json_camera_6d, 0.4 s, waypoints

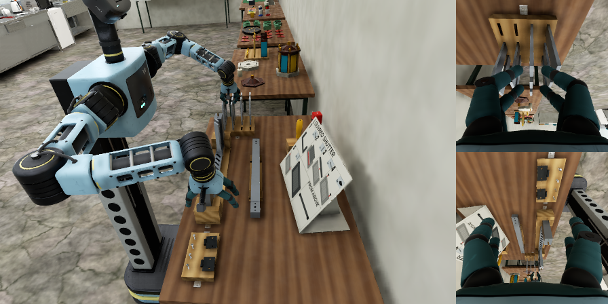R -44 128 769, 10 58 81, -99 1 12, 112, tips 19 -66 131, 19 66 131, -19 66 131, -19 -66 131. L 15 -290 1514, 10 46 88, -99 1 11, 27, tips 18 22 131, 19 -21 131, -19 -22 131, -19 22 131. Base. Camera 892, -8 -81 -59
{"right": {"position": [-0.044, 0.128, 0.769], "rotation": [-0.066, 0.814, -0.577, -0.993, 0.005, 0.120], "gripper": 0.112, "thumb": [0.019, -0.066, 0.131], "index": [0.019, 0.066, 0.131], "middle": [-0.019, 0.066, 0.131], "ring": [-0.019, -0.066, 0.131]}, "left": {"position": [0.015, -0.290, 1.514], "rotation": [-0.039, 0.886, -0.462, -0.994, 0.012, 0.106], "gripper": 0.027, "thumb": [0.018, 0.022, 0.131], "index": [0.019, -0.021, 0.131], "middle": [-0.019, -0.022, 0.131], "ring": [-0.019, 0.022, 0.131]}, "base": [0.000, 0.000, 0.000]}

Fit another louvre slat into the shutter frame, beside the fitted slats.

{"right": {"position": [-0.044, 0.128, 0.769], "rotation": [-0.066, 0.814, -0.577, -0.993, 0.005, 0.120], "gripper": 0.112, "thumb": [0.019, -0.066, 0.131], "index": [0.019, 0.066, 0.131], "middle": [-0.019, 0.066, 0.131], "ring": [-0.019, -0.066, 0.131]}, "left": {"position": [0.019, -0.286, 1.532], "rotation": [-0.044, 0.888, -0.457, -0.993, 0.011, 0.117], "gripper": 0.027, "thumb": [0.019, 0.022, 0.131], "index": [0.019, -0.021, 0.131], "middle": [-0.019, -0.022, 0.131], "ring": [-0.019, 0.022, 0.131]}, "base": [0.000, 0.000, 0.000]}
